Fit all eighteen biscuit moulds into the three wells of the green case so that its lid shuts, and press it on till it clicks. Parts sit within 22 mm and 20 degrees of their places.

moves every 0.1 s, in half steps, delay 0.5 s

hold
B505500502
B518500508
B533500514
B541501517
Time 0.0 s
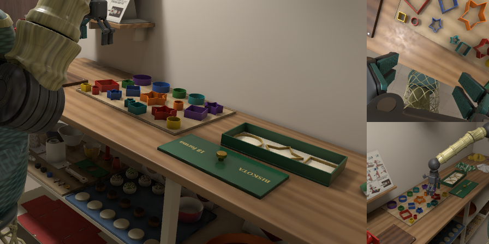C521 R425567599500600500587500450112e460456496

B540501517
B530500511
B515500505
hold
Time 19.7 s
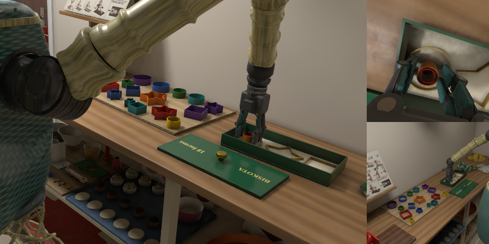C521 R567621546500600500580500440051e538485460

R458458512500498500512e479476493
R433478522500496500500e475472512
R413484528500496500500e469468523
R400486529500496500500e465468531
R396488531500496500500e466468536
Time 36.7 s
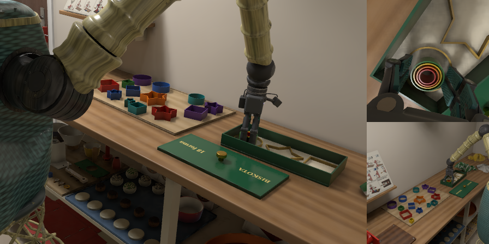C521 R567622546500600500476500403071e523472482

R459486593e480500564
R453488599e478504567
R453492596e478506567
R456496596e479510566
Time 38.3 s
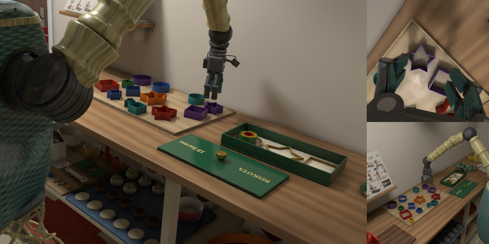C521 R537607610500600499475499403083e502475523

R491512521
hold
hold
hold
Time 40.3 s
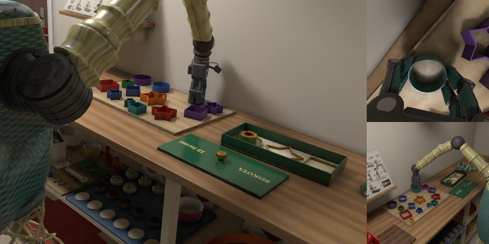C521 R526622636500600500476500403068e496491545

R500498500
R500484500
R500466500
R499448499e498474479
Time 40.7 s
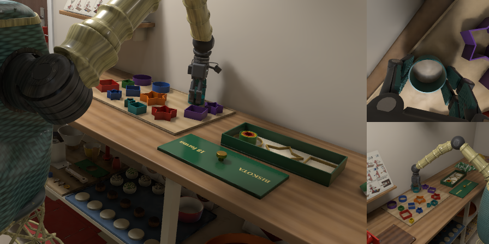C521 R526622636500600500476500403066e496491545

R500440494e498470473
R508448480
R516464463
R529478437
R539484416
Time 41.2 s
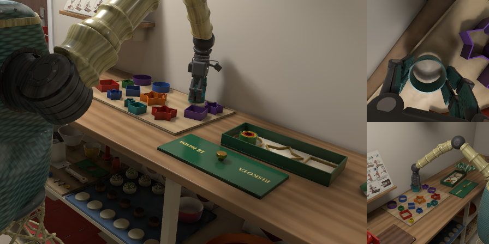C521 R526618637500600500475500403066e495489544

R543488403e532464428
R545490400500502500500
R544494401
R544496401
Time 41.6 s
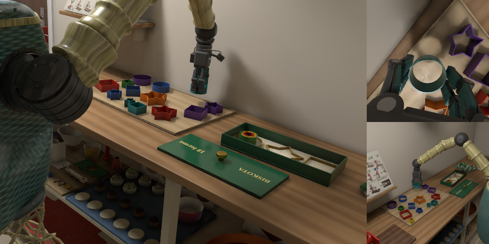C521 R527608632500600500475500403066e496483538

R544496401
R546498403e528482430
R546500403e528484430
R544500401e524486429
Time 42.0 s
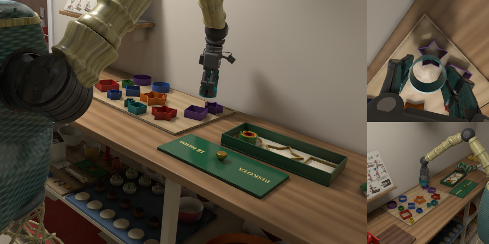C521 R536605613500600501475501403066e502475523

R543500403e521488432
R544502401e521490432
R544506401e519492433
R544510404e521496434
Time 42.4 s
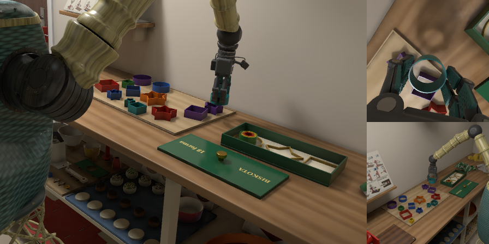C521 R546605591500600501475501403066e507469507

R541510410e518500440
R535512420e516502449
R525516441e513504469
R516516466e511504486
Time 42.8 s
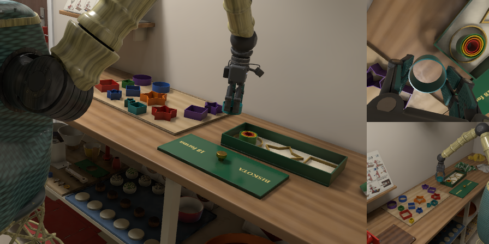C521 R556605570500600501475501403066e513467491

R507512484e504504498
Re499502501
hold
hold
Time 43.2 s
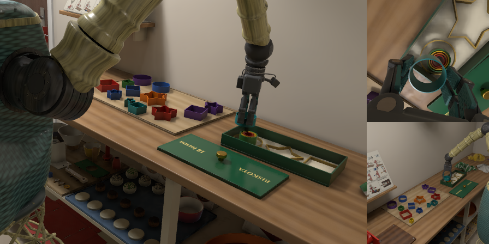C521 R565608550499600501475501403066e517466478

hold
hold
R500518500
R500536500
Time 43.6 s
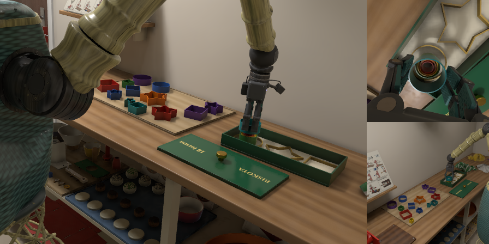C521 R567610545500600501475500403066e518467476

R501544501
R501538501
R500528500e514514511
R499520499e511510505
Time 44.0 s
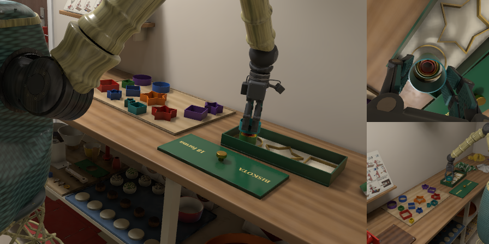C521 R567610545500600501475500403066e518467476

R499512499e507506504
R500506500500500500515e503504503
R499502501e501502501
hold
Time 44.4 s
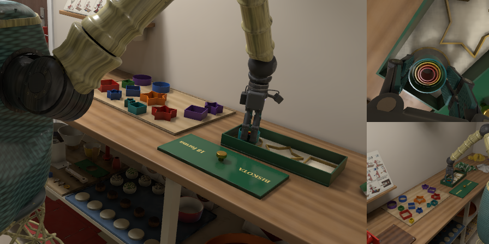C521 R567619546500600500475500403066e521471480

hold
hold
hold
R500468500
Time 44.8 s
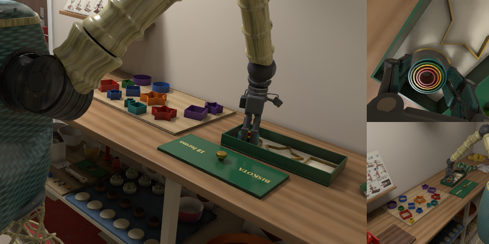C521 R567622545500600500475500403082e523473481

R497442503
R485442516
R474462533500500500511e478484509
R462480560e480490533
R451490578e477494553
R441490585e473496563
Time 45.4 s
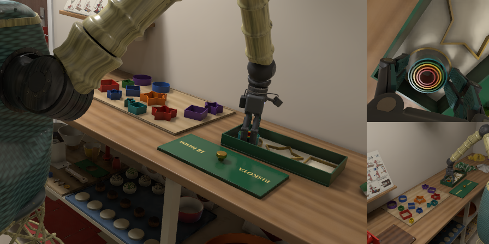C521 R568620546500600500475500403081e522471480

R439490588e471498563
R437490589e471500563
R441492588500500500500e472502562
R440494589e472504562
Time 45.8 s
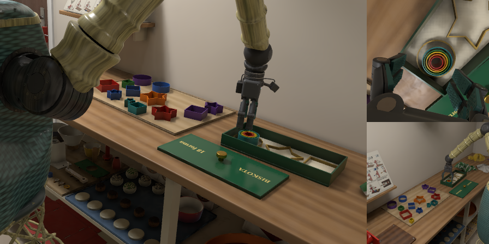C521 R561610555500600501475501403093e515467485

R440496589e469508562
R440496589e469510562
R440496589e469510562
R441496588e468512560
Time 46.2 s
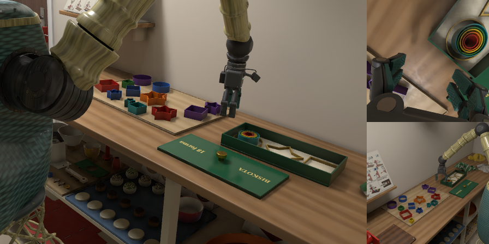C521 R550609571500600500475500403093e510466496

R441498588e468516560
R439498588e468518557
R439500588e468520557
R441500588
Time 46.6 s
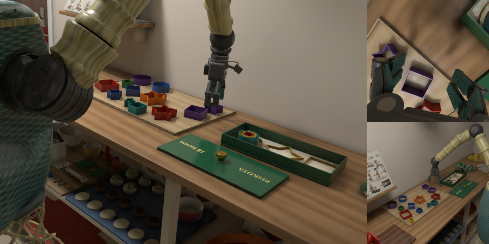C521 R536608593500600499474500403093e501468514

R441498588
R441500588
R441500588
R439504588e469534556
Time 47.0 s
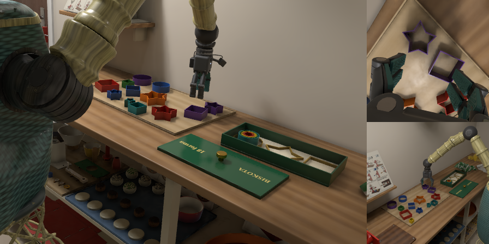C521 R524607610500600500474500403093e495471524

R439504588
R441506588
R441508588
R441510585
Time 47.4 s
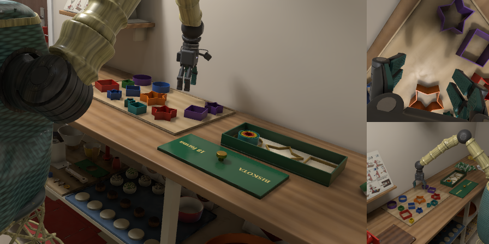C521 R510608631500600499475499403093e485478540

R448510578
R461512559e481542537
R473516540
R486512520
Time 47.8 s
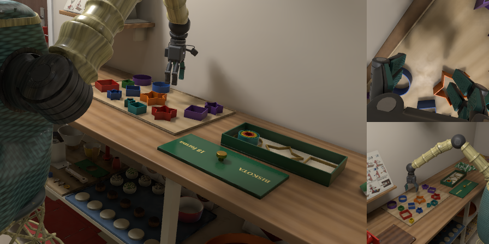C521 R499608648500600499474500403093e479484550

hold
hold
hold
hold
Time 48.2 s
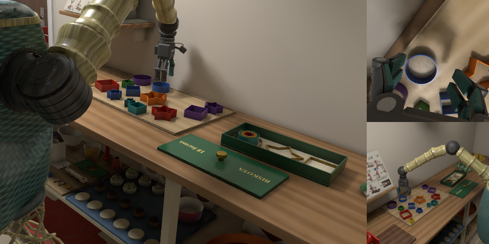C521 R488611664500600499475500403093e472495560

hold
R500530500
R501558501
R501558501
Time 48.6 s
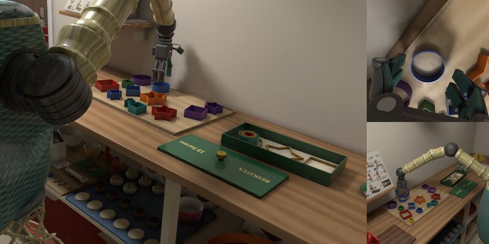C521 R486612667500600500475500403093e471497562

R501532501
hold
R499500499
R500500500500500500482
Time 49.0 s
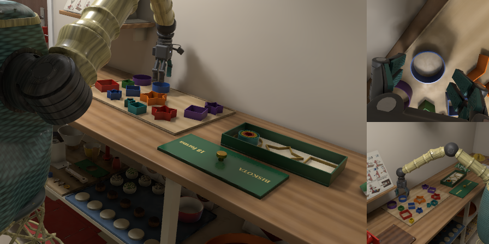C521 R486614667500600500475500403093e471498563

R500502500
hold
hold
hold
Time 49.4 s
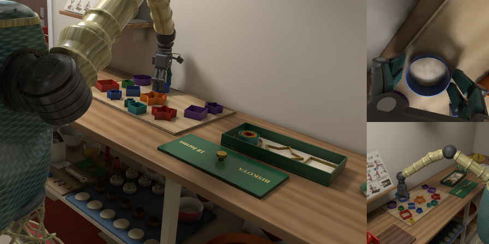C521 R486622667500600500475500403093e472502565

hold
R500484500500500500497
R500464500
R499446499
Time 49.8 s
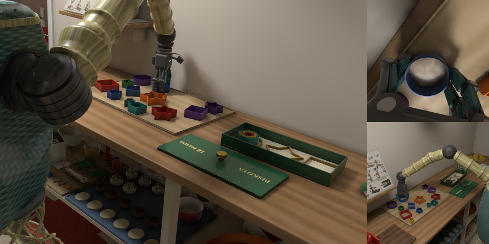C521 R487623667500600500475500403077e472502565

R500442494
R511450483
R523466464e519464468
R539478441e533456457
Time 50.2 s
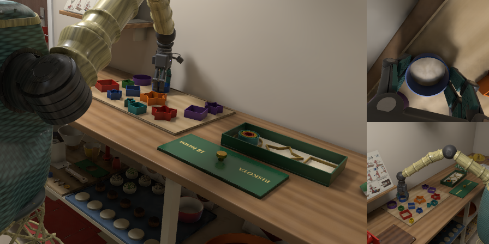C521 R487622667500600500475500403076e472502565

R550488424e537452450
R557490414e538452442
R560490411e538454440
R560492411e538458440
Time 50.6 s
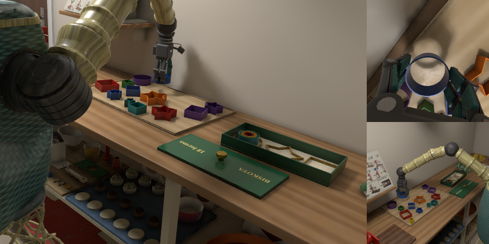C521 R487611666500600500475500403076e471495561

R560494411e538462440
R558496409e538466440
R558496409e538468440
R560496411e535470440
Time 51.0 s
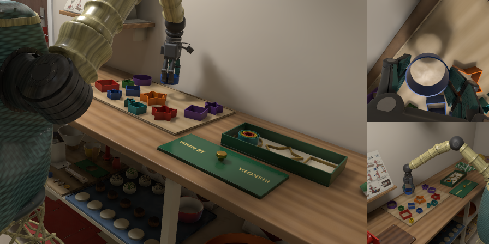C521 R498607650500600501475501403076e479485550

R560498411e535474440
R560498411e535478440
R558500409e534480438
R558500409e534482438
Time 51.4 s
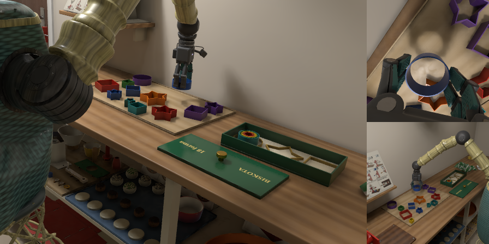C521 R510606631500600501475501403076e487476537

R560498411e534484435
R559500412e532486437
R560500411e529488437
R560500411e529490437
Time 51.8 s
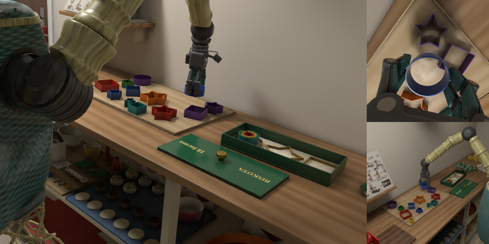C521 R525606609500600501475501403076e497470520

R557502411e529494437
R559504412e528496436
R560506411e528498436
R560506411e527500437
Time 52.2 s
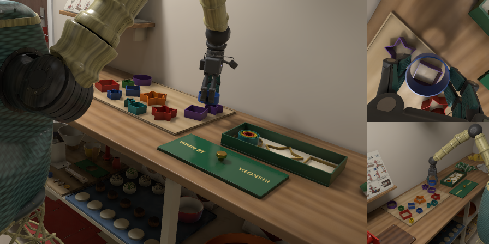C521 R538606589500600501475501403076e505466505

R557508411e527502440
R553510418e525504444
R548510429e520504453
R535514448e516506468
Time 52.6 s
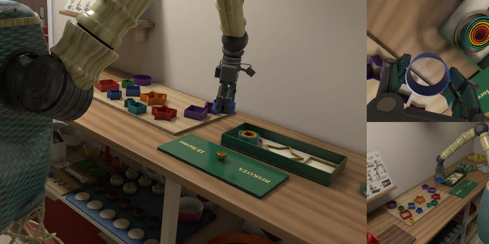C521 R549606572500600501475501403076e510466494

R522514468
R509508484
R501502496
hold
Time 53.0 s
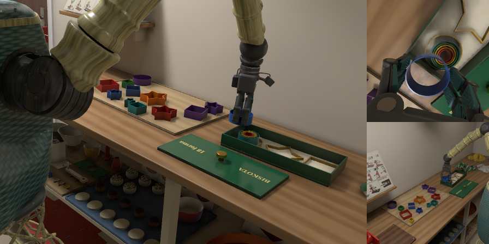C521 R562608554499600501475501403076e516466480

hold
hold
hold
R499518501
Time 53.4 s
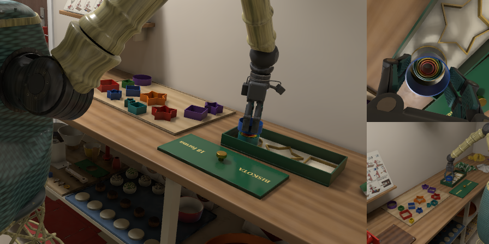C521 R567611545499600500475500403076e519468475

R499538501
R499544501
R499538501
R497528500
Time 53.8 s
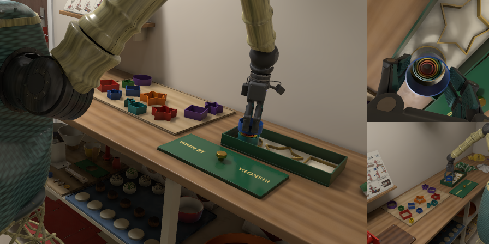C521 R567611545500600500475500403076e519468476

R497520500501500499500
R500512500
R500506500500500500515
hold
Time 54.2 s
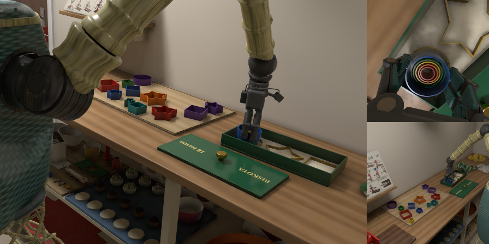C521 R567618546500600500475500403076e521470479

hold
hold
hold
hold
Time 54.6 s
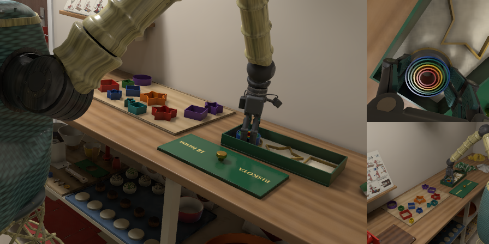C521 R567622546500600500475500403076e523472482

hold
R499470499e492488479
R496442502e482476467
R485440516501502501500
R471462536503504506513
R455482562502504510500
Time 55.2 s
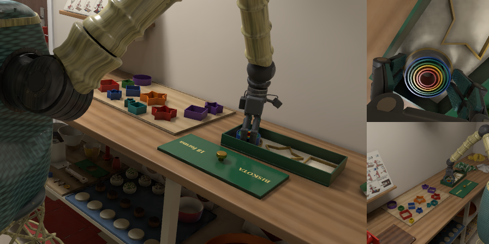C521 R567623546500600500475500403091e523473482

R444490579502506510500
R436490588502506510500e491504547
R429488592503506508500e493508545
R430490591503506508500
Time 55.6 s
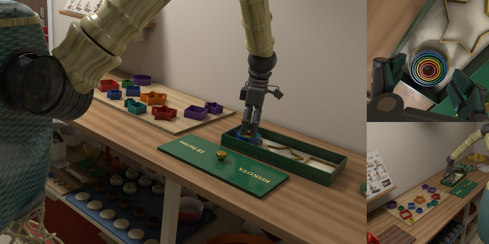C521 R566614547500600501474501403091e520469478

R433492591505506510500
R432492592505506510500
R429494592505506510500e494514547
R430494594506506511500
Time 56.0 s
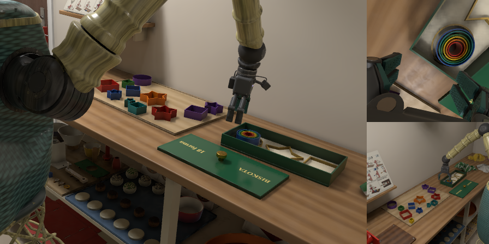C521 R555611563493600502470500405104e518469486

R432496592506506511500
R433496594505506510500
R432496592506506508500
R432496592506506508500e491522550
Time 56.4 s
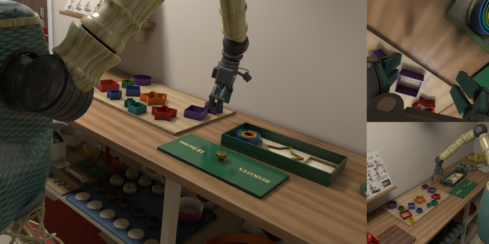C521 R540609582487599505466500406104e515470497

R433496591507506510500
R433498591506506511500
R432498592504506510500
R430496594506506508500
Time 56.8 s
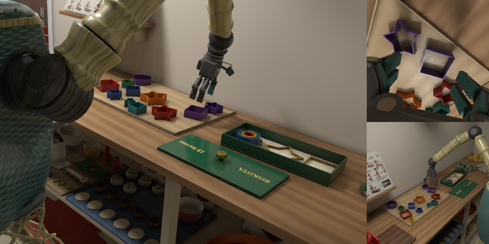C521 R524608605480598508461499408104e511475512

R430496594506506508500e482530554
R432498592507506510500
R435500592507508510500
R433500594506508508500
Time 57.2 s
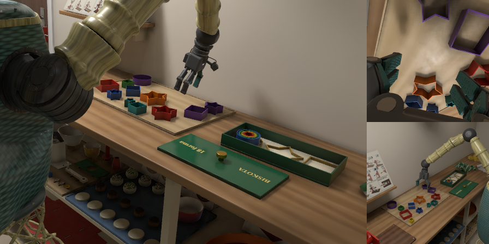C521 R511608621474596512458500409104e508479521

R433500594506506508500
R432502592509506508500
R435504592509506508500e476544554
R435504592506506508500e475548553
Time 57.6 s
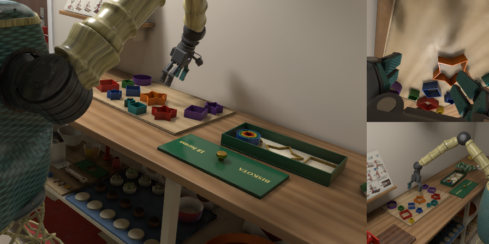C521 R496607641469594516454500411104e503485534

R435506592506508508500
R434508589509508508500
R440508584509506508500
R456510563507506507500
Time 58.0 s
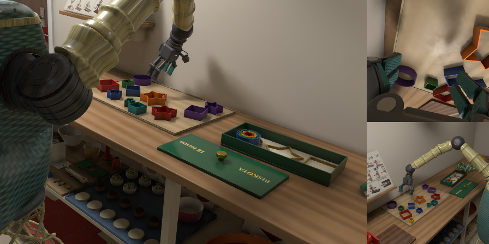C521 R481607661464591521450500414104e496492547

R470516543506504506500
R485510522
R496502507
R501498501
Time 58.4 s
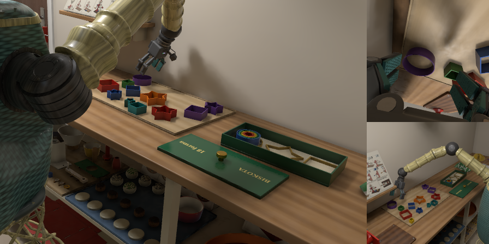C521 R467609681459588526446499416104e489503559

hold
R500506500
R503530500
R504554498
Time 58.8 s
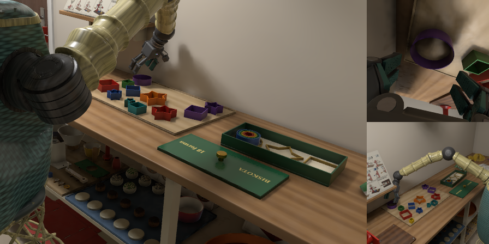C521 R460611691457585529444500417104e485510565

R503550500
R500528500500502500500
R499510499
hold
